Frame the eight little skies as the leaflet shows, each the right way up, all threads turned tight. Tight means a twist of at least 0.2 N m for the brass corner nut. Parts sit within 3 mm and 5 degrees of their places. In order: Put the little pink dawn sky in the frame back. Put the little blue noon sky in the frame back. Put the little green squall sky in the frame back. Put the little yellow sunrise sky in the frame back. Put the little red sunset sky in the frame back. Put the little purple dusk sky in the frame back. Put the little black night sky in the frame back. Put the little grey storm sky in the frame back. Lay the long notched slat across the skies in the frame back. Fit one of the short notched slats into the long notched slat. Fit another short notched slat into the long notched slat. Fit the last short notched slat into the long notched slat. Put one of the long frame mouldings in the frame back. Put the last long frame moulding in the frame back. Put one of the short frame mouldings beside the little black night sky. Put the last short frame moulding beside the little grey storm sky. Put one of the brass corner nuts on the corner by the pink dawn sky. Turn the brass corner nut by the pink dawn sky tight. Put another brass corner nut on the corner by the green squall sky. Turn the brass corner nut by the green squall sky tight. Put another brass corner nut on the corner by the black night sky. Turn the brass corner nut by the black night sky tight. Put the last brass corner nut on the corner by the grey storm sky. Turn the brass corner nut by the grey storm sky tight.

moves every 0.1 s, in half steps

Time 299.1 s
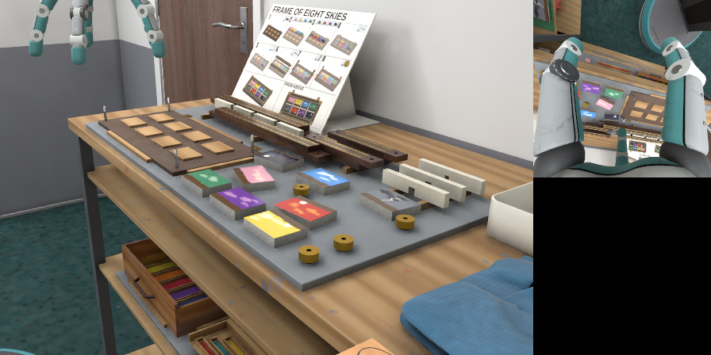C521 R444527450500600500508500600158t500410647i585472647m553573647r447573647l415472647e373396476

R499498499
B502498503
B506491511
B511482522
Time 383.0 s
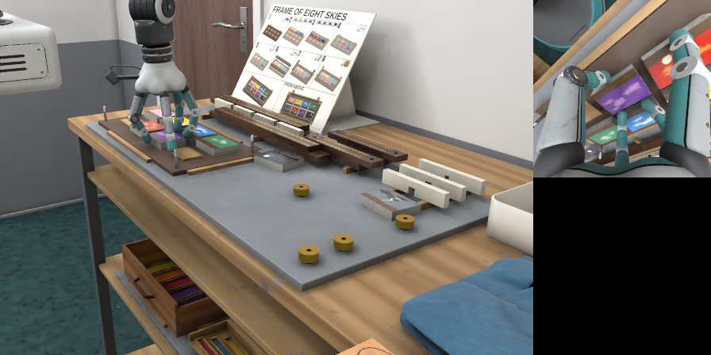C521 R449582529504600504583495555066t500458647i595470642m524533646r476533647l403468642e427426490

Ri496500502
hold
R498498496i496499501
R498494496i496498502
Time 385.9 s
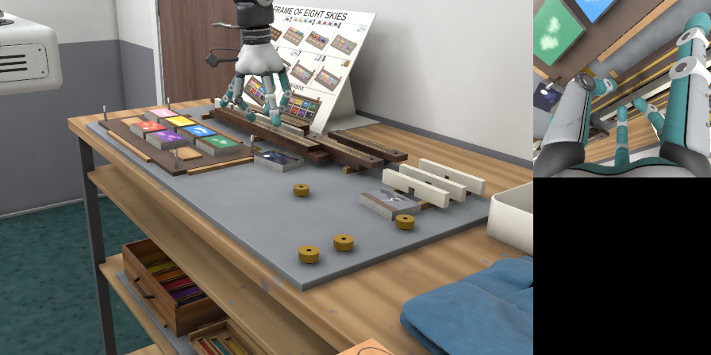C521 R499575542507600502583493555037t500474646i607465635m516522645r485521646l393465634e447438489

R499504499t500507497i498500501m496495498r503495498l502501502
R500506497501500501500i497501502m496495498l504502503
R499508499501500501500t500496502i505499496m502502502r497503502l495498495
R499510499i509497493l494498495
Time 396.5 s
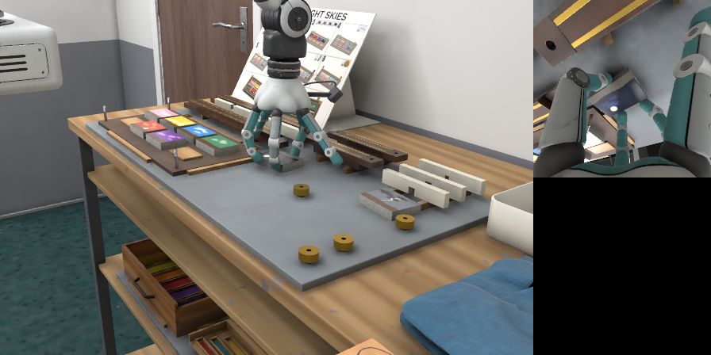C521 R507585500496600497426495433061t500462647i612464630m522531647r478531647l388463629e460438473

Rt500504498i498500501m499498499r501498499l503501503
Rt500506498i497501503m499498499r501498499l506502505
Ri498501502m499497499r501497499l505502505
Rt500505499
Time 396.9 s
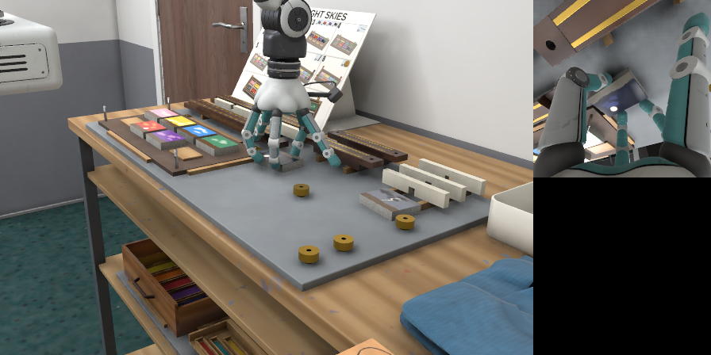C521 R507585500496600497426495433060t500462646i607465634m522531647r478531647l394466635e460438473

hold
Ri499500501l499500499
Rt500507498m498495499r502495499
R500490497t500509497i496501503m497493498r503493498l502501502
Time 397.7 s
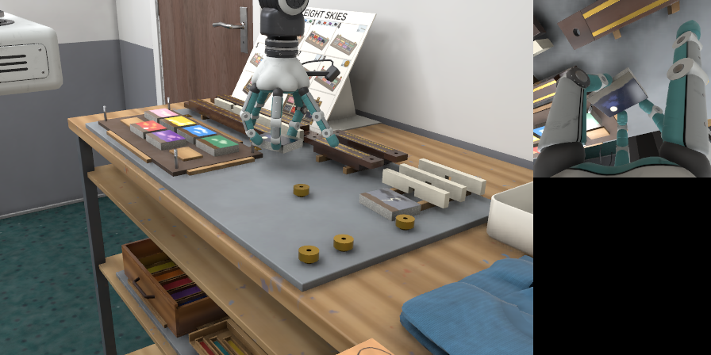C521 R506574500497600497437496422059t500463646i601467639m522530646r478530646l399468639e455432470

R473446503500424500500
R461468507500412500500l505501503
R451486509500406500500l505501503
R441496511500400500500
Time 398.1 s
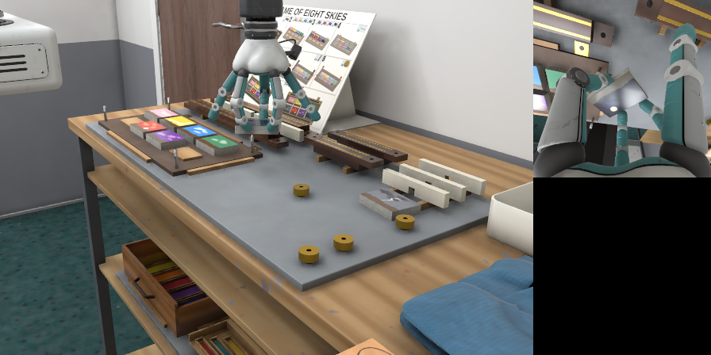C521 R497568502500600495499495400059t500463646i599468640m522530646r478530646l404469642e447425470

R434498513500398500500
R430498514499398499500
R430498514500398500500
R430500512499398501500
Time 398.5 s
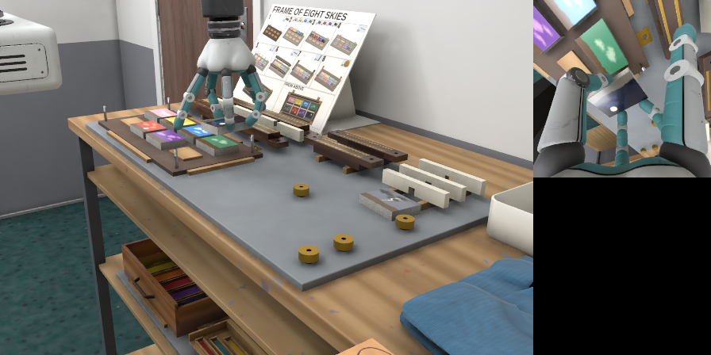C521 R482568506505600496569494428059t500463646i599468640m522530646r478530646l406469643e439420471

R430500512499398501500
R433498511500398500500
R438500511500398500500
R445510510500400500500m498493498r502493498l501501500
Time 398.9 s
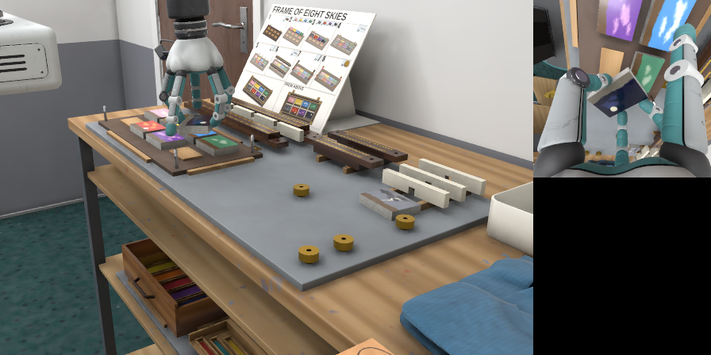C521 R468568509507600500600493497059t500463646i599468640m522530646r478530646l406469643e431417472

R455526508499406501500
R468540506500418503500
R477544501501432501500l503501501
R487532499500456500500
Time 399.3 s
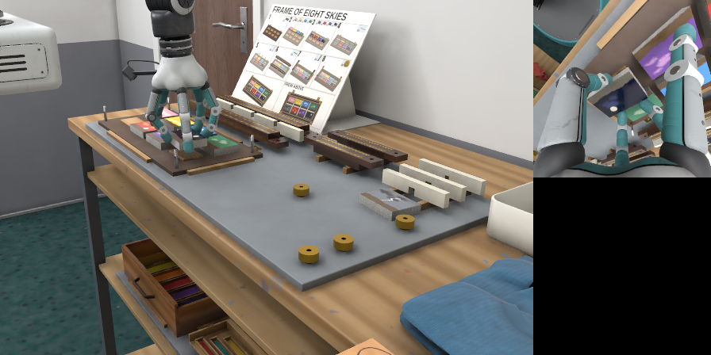C521 R462577510506600503586494551059t500463647i599468640m522530646r478530646l409470644e432420477

R496518499500478500500
R499506499
hold
hold
Rt500508498m499493499r501494499l501500501
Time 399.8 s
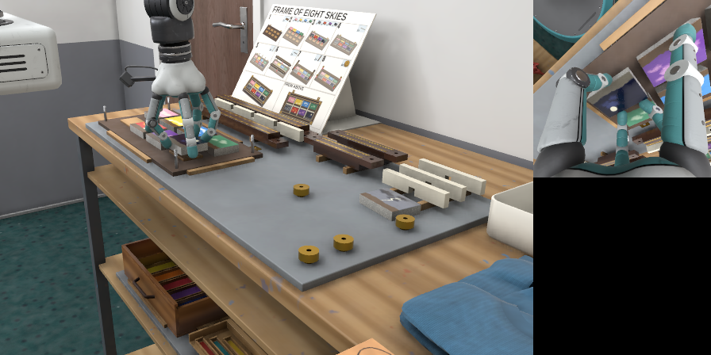C521 R462579511505600503583494556059t500463647i599468640m522530646r478530646l410471644e433422479

R500504497t500507498m500494499r500495499
R499508499500502500500t500506498i501499499m500495499l499500499
R499508499i502499498m500496499r500496499l497499498
R500508497i503499497l495498497
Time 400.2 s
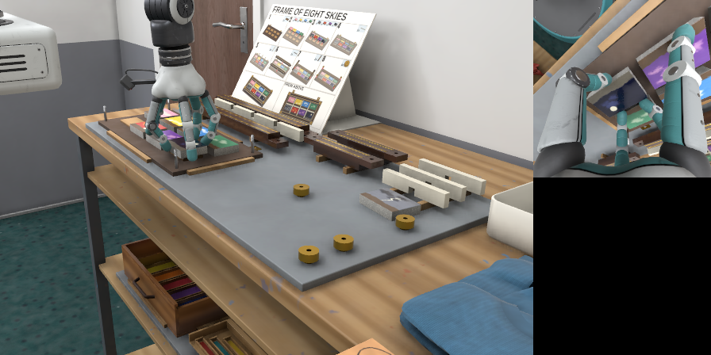C521 R461580511505600503583494555059t500462647i598468641m522530647r478530647l409470644e434423480

R498508496t500506498i505499496r499496499l494498497
R498506496t500504499i504499497m500497499r500498499l497499499
Rt500501500i501499499m500499500r500499500l502501501
R497500494t500499500i500499500m500501500r500501500l504502502
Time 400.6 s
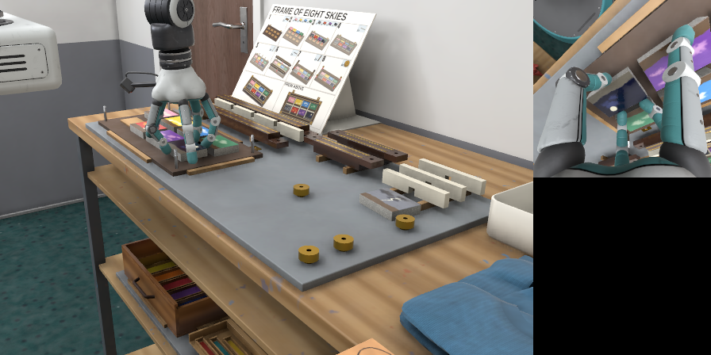C521 R461581511505600503583494555060t500461647i598468641m522531647r478531646l406469643e435424481

Rm501501500
R497498497t500499500r499501500
R500494497t500499500m501501500
R500490497t500498500m502501500r498501500l501500500
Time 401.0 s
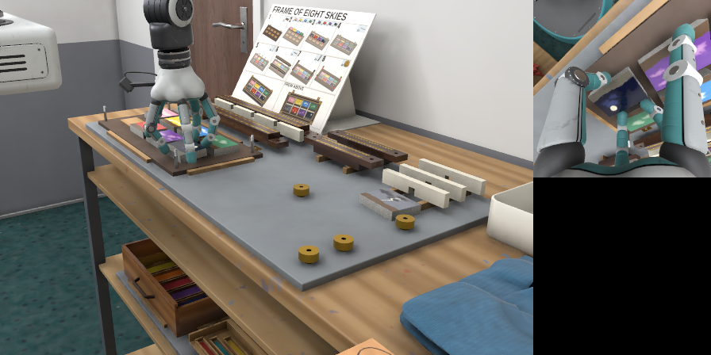C521 R461581510505600503583494555063t500460647i599468641m523532647r477532647l408471644e435423481

R500488497m501501500
R500488497i506499496m501501500r499501500l491497495
R500492497i510497493l485495491
Ri507498494
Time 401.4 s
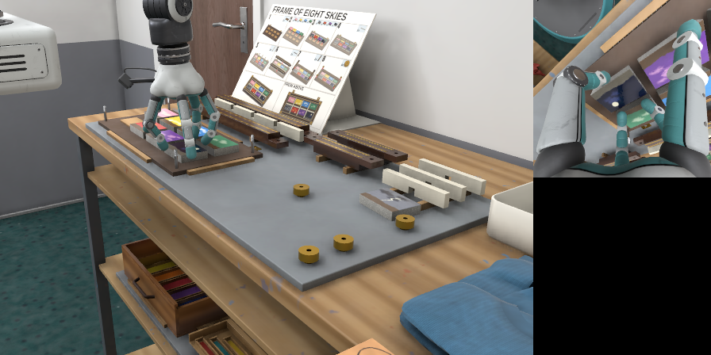C521 R461579510505600503583494555066t500459647i604466637m524533647r476533647l399468639e434422479

Ri506498495l489496492
Ri507498494l492497494
R501496499l493498495
R505488494500502500500i505499496l495498496
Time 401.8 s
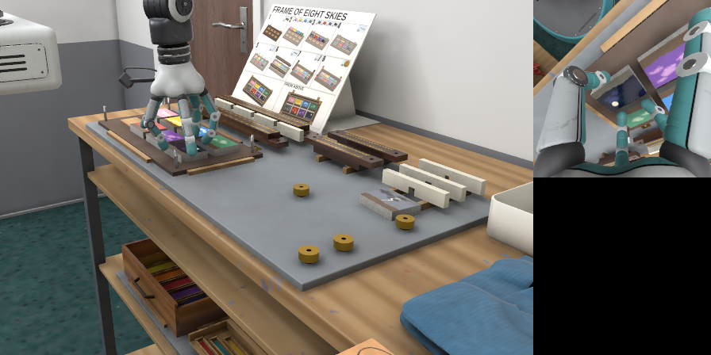C521 R461579510505600503583494555066t500459647i611464631m524533647r476533647l389464631e434422479

R516476482500504500500t500498500m501502500r499502500
R537460463500510503500t500495500m503505500r497505500
R557454447497516506500t500492500m505507500r495507500
R575466430496518507500t500490500m506509500r494509500
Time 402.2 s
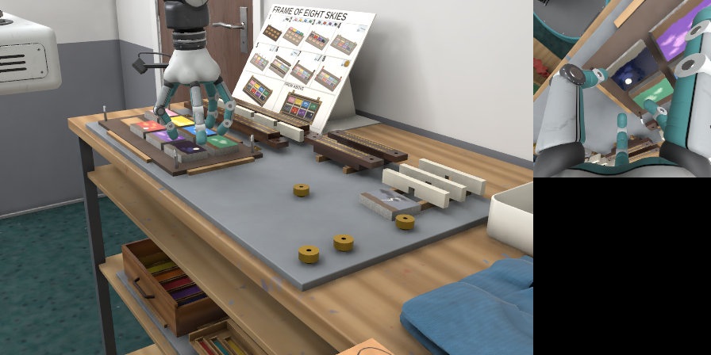C521 R471571502503600501588497547078t500453647i613464630m528538647r473538647l388463630e434418471

R586482421496518507500t500489500m507510500r493510500
R591494415496512507500t500488500m507510500r493510500
R591498415495506506500t500488500i500499499m507510500r493510500
R591500415495500506500t500489500m507510500r493510500
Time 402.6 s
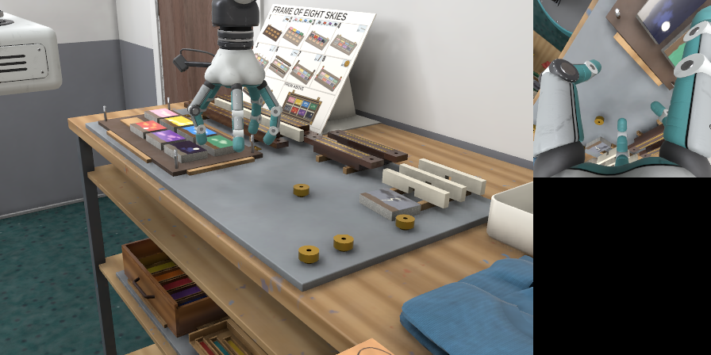C521 R490570484497600499591503541106t500438647i611464631m536549647r465549647l388463630e444419462

R591500415497494506500t500489500i501499499m507510500r493510500
R591500415496492507500t500489500i504499496m507510500r493510500
R591498415495492506500t500488499i504499496m507510499r493510499
R593500417495492506500t500487499i502500498m507510499r493510499
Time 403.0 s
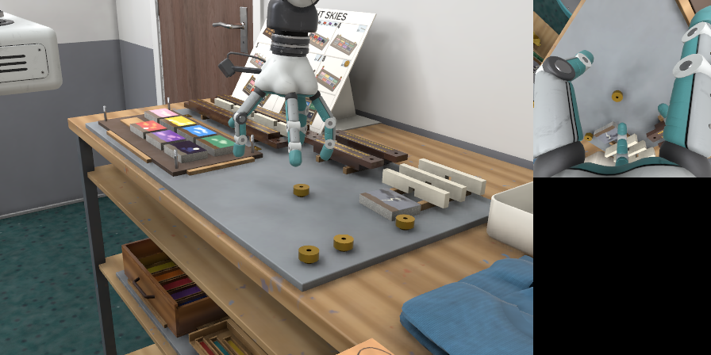C521 R510570466491600496589509545134t500424647i611464631m544561647r456561647l388463630e455425453

R590500417495492506500t500489500i502499498m507509500r493510500
R588502418495496506500t500492501i503499497m507509500r493509500
R586508421496500504500t500493500i503499497
R575524430496502504500t500496500i501500499
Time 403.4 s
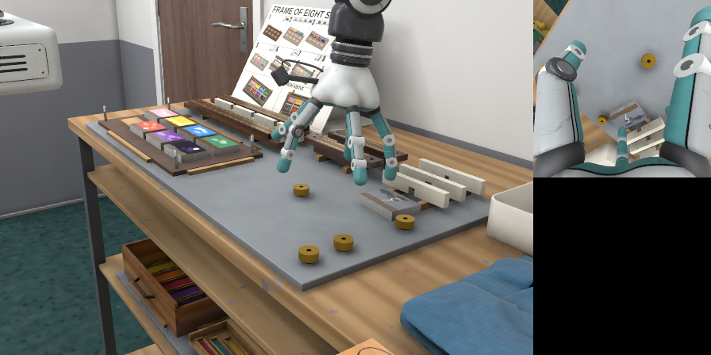C521 R529571448486599494587515547158t500413647i612464630m552571647r448571646l388463630e466434446

R557532447496502504500t500498499i501500499
R534528469
R515516487499502499500i502499498
R503506494
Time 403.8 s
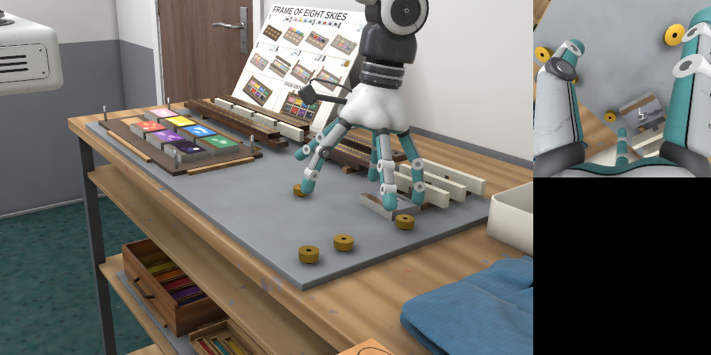C521 R535577442484598492587518546158t500412646i611464631m552571647r448571646l388463630e473443442

R499500499
hold
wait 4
R497498500
R496498502
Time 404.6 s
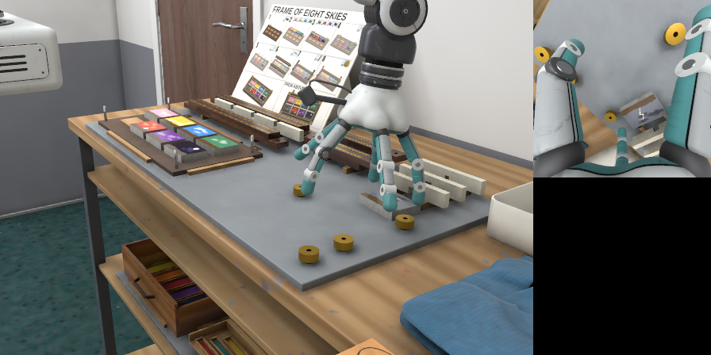C521 R535577442485599492587517546158t500412646i613463629m552571647r448571647l388463630e473443442

hold
hold
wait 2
R500504500500498500500
R500508500
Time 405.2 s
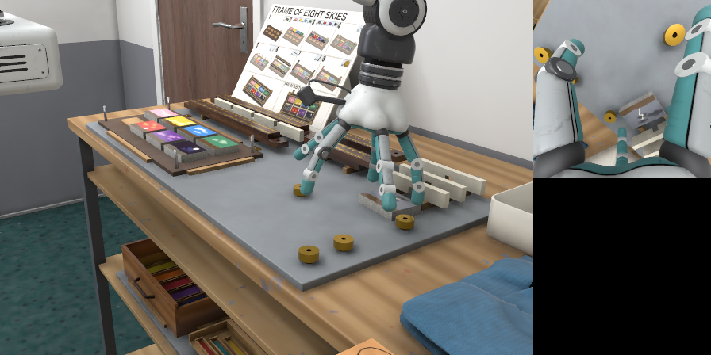C521 R535577442485599492587517546158t500412646i613463629m552571647r448571647l388463630e473443442

R499510501
R499510501
R499510499
R499510499
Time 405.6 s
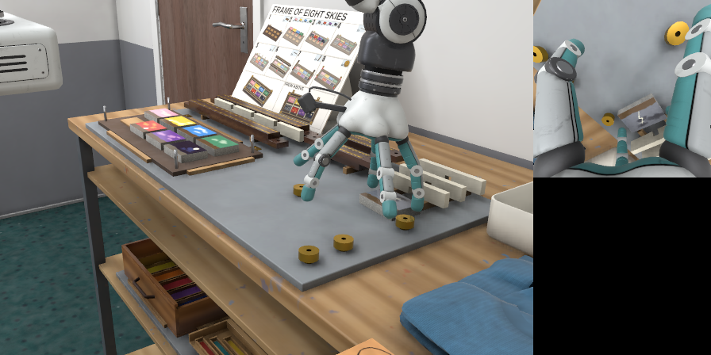C521 R535580442485598492587517546158t500412646i613463629m552571647r448571647l388463630e474445443

R499508499
R497508500500500500500
R497508500
hold
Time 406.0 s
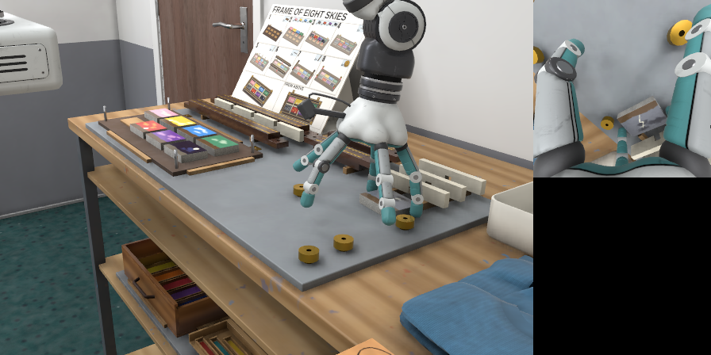C521 R535582442484598492587518546158t500412646i613463629m552571647r448571647l388463630e475447443

hold
Rt500502500m499499500r501499500
Rt500506500m497496500r503496500
Rt500509500m495493500r505493500
Rt500510500m494492500r506492500
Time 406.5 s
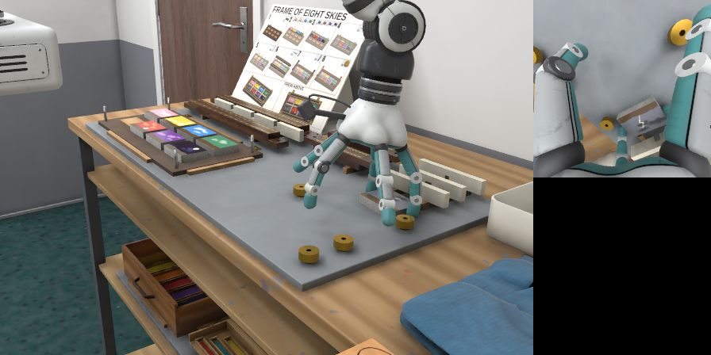C521 R535582442484598492587517546147t500419646i613463629m548566647r452566647l388463630e475447443

Rt500503501m500499500r500499500
Rt500501501i498501502m499499501r501498501l501501501
Rt500501501i495502505m498499501r502498501l505502504
Rt500504501i493503506m496496501r504496501l507502506
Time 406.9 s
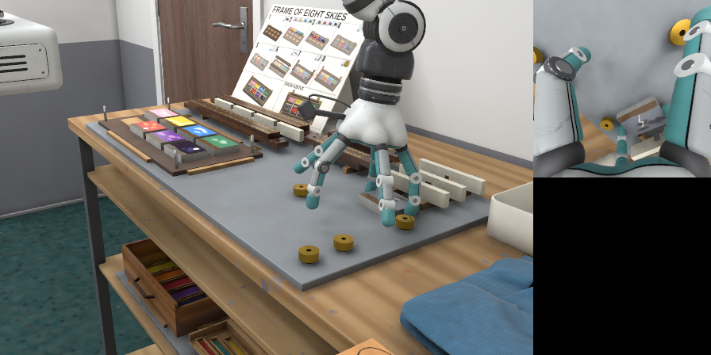C521 R535582442484598492587517546141t500422647i610464632m547564647r453563647l391465632e475447443

Ri493502506m497496501r503496501l506502505
Rt500503500i494502505m497496500r504497500l506502505
Rt500502500i494502505m497497500l506502505
Rt500502500i496501503m496497500r504498500l506502504
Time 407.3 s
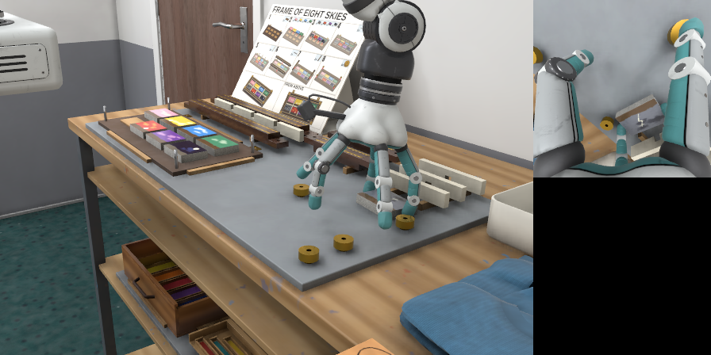C521 R535582442484598492587517546135t500426648i603467638m547560647r454561647l397467638e475447443

Rl504501503
Rm496499501l501500501
Rl502501501
Rl500500499
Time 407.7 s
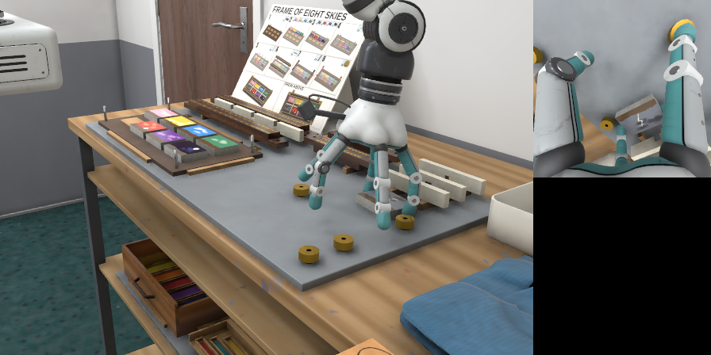C521 R535582442484598492587517546134t500427648i600468640m547560647r454560647l401468641e475447443

Rl499500499
hold
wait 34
R496496499
R490496499
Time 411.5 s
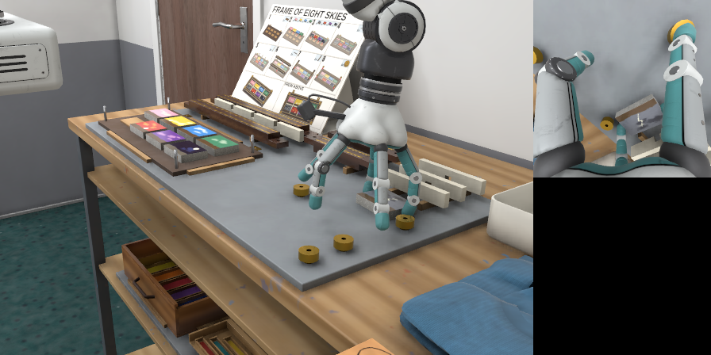C521 R535582442484598492587518546134t500427648i600468640m547560647r454560647l403468642e475447443

R482496499
R476496500
R475496501
R475498501
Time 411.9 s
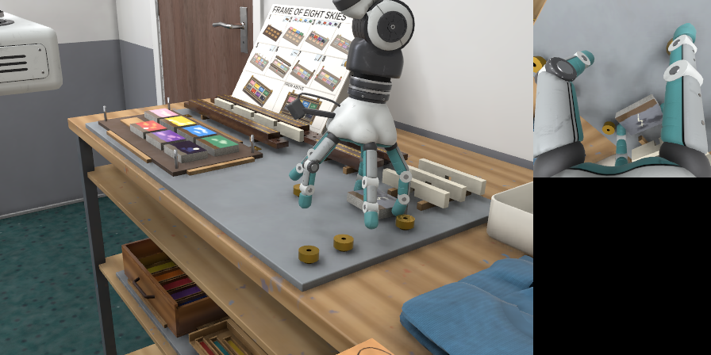C521 R531582442485598492587517546134t500427648i600468640m547560648r454560647l403468642e473444443

R480500501
R486500501i503499498r503499501
R492500500t500496500i504499497m498502500r501502501
Rt500490500i506498495m502507500r497507501l491497493
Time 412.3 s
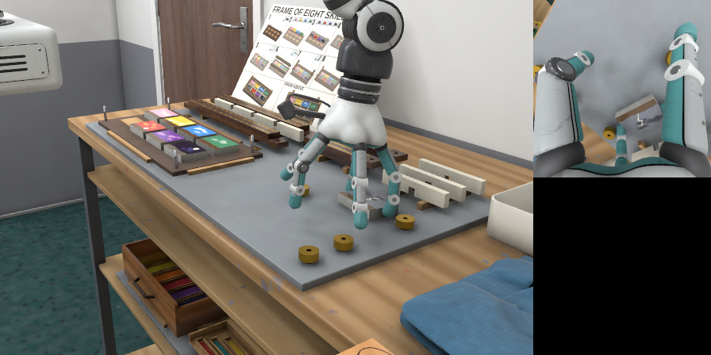C521 R528582443485598492587517546135t500426648i601467639m547560648r454561647l403468642e472442443

R499498499t500486499i511497491m505510499r495510499l484495487
Ri511496491m505509499r496509499
Rr497505499l489496490
Ri506498495l494498494
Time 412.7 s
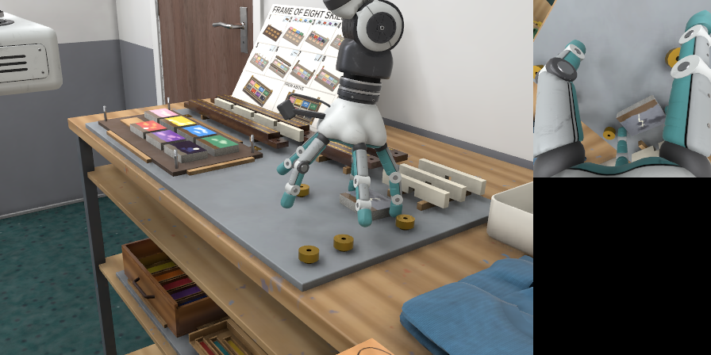C521 R528582443484598492587517546158t500413647i610464632m552570647r449571647l390464632e472442443

hold
Rr500499500
hold
hold
R497494500
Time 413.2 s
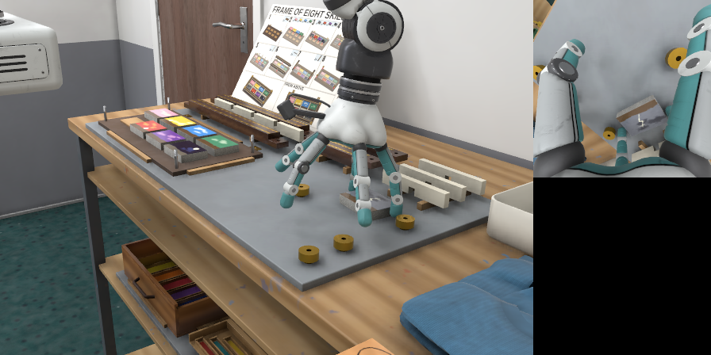C521 R528582443484598492587517546158t500412647i613463629m552571647r448571647l391465633e472443443

R497488500
R499486499
R499488499
R499492499
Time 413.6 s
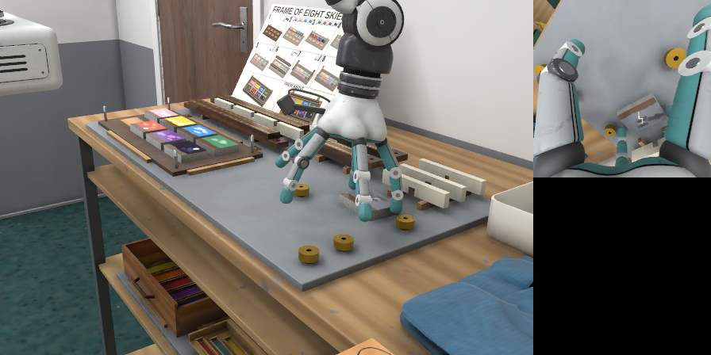C521 R528580443485598492587517546158t500412647i613463629m552571647r448571647l391465633e471441443

hold
hold
R500490500t500501500m499499500r501499500
R500486500t500505500m497496500r503496500
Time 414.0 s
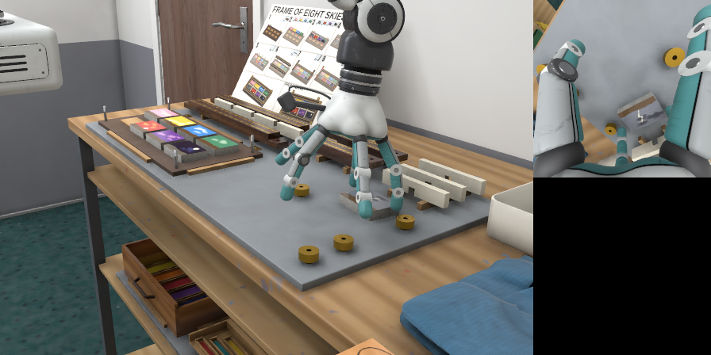C521 R528579443485598492587517546158t500413647i613463629m551570647r449570647l391465633e471441443

R500488500t500508500m495493500r505493500
R501496501501500499500t500510500m494491500r506492500
R504498504503500497500t500509500m493491500r506492500
R507498504501500496500t500507500m493491500r506491500
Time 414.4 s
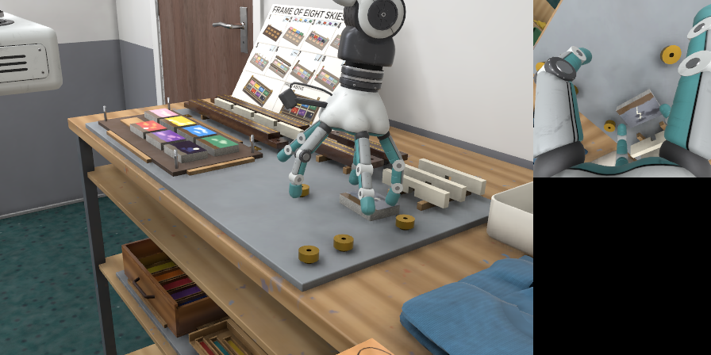C521 R529578443486599493587516547134t500425647i613463629m544560647r456561647l391465633e470440443

R510498507503500494500t500505500m493491500r507491500
R512498508504500493500t500505500m493491500r507491500
R516498509504500493500t500506500m493491500r507491500
R519498509505500491500t500507500m493491500r507491500
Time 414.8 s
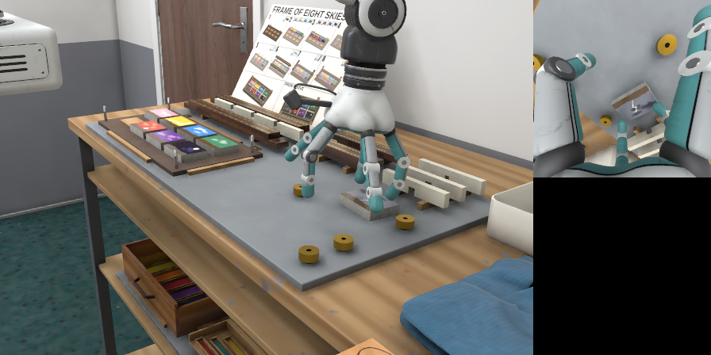C521 R533578445491599495588510547112t500431647i613463629m536550647r464550647l391465633e470440443

R520498510505500491500t500508500m493490500r507491500
R520498510504500490500t500509500m493490500r507491500
R519498512505502488500t500509500m493490500r507490500
R517498511507502490500t500509500m497496500r503496500
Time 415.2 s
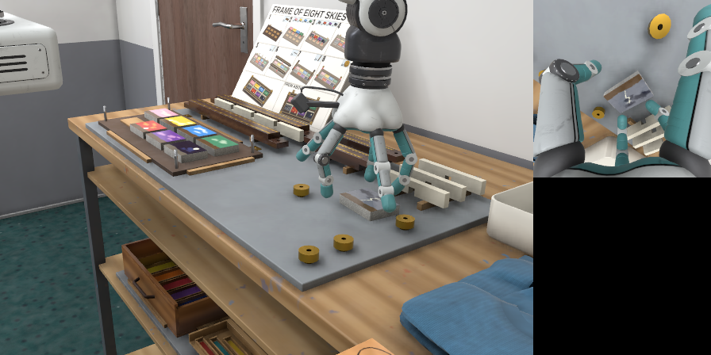C521 R538578448498600499589502546087t500442647i613463629m528539647r472539647l391465633e470440443

R516498509505500491500t500508500m497496500r503496500
R515498508504500493500t500509500r502497500
R512498508503500494500
R509498505501500496500t500506500
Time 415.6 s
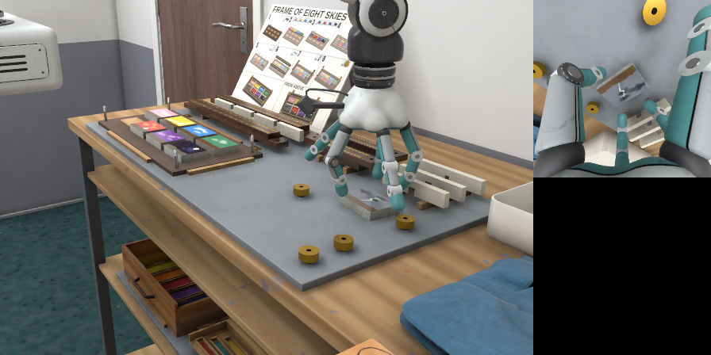C521 R541578450503600502589497546076t500451647i613463629m526536647r474536647l391465633e470440443

R506500503501500496500t500502499m499498499r501498499l496499497
R503500503t500505499i497501503m497496499r503496499l498499498
R501502501501500499500t500503500i499500500m500499500r500500499l496499496
R500504500t500502500i500500499m501501500r499501500l498499498
